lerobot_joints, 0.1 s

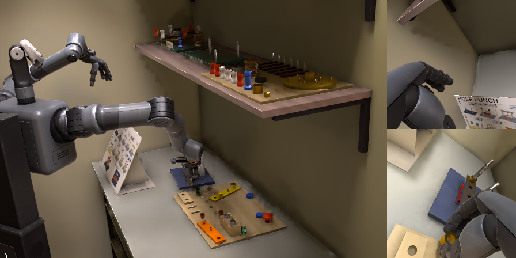R joints 68 87 -103 102 118 -14 -34, 530 -374 884, 0 1 -100, 80 60 0, 15, tips 17 32 124, 25 64 124, 6 63 125, -13 40 60. L joints 82 58 -44 117 71 -102 69, 555 87 1316, 0 0 -100, -100 0 0, 96, tips 17 13 122, 29 -106 123, 6 -107 125, -18 -107 121. Torso joints 741. Base. Camera -1045 -1360 1779, 81 49 -33, 49 -87 -7
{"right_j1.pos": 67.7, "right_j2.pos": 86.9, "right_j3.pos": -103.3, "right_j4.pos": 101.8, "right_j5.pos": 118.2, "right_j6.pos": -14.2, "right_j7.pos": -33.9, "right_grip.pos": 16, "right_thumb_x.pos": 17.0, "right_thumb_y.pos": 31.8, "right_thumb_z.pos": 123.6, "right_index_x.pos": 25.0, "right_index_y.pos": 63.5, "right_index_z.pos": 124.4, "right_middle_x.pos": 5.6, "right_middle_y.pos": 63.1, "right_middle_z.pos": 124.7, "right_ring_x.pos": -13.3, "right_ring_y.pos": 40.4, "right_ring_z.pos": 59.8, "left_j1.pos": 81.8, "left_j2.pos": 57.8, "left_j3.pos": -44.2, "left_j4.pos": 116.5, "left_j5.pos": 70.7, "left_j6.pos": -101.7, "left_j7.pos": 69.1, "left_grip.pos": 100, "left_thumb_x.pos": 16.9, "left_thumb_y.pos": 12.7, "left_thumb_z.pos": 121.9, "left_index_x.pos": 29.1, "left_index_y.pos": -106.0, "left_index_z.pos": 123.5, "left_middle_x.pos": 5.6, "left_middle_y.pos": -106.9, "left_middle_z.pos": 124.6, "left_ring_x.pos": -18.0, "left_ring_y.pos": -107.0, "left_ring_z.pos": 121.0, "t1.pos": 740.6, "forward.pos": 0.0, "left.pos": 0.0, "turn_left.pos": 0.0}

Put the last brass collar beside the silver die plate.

{"right_j1.pos": 77.8, "right_j2.pos": 88.1, "right_j3.pos": -110.3, "right_j4.pos": 105.0, "right_j5.pos": 109.9, "right_j6.pos": -14.7, "right_j7.pos": -20.0, "right_grip.pos": 1, "right_thumb_x.pos": 18.3, "right_thumb_y.pos": 42.6, "right_thumb_z.pos": 120.4, "right_index_x.pos": 25.0, "right_index_y.pos": 57.6, "right_index_z.pos": 122.8, "right_middle_x.pos": 5.6, "right_middle_y.pos": 57.2, "right_middle_z.pos": 122.7, "right_ring_x.pos": -13.2, "right_ring_y.pos": 40.4, "right_ring_z.pos": 58.1, "left_j1.pos": 81.8, "left_j2.pos": 57.8, "left_j3.pos": -44.2, "left_j4.pos": 116.5, "left_j5.pos": 70.7, "left_j6.pos": -101.6, "left_j7.pos": 69.1, "left_grip.pos": 100, "left_thumb_x.pos": 16.9, "left_thumb_y.pos": 12.7, "left_thumb_z.pos": 121.9, "left_index_x.pos": 29.1, "left_index_y.pos": -106.0, "left_index_z.pos": 123.5, "left_middle_x.pos": 5.6, "left_middle_y.pos": -106.9, "left_middle_z.pos": 124.6, "left_ring_x.pos": -18.0, "left_ring_y.pos": -107.0, "left_ring_z.pos": 121.0, "t1.pos": 740.8, "forward.pos": 0.0, "left.pos": 0.0, "turn_left.pos": 0.0}
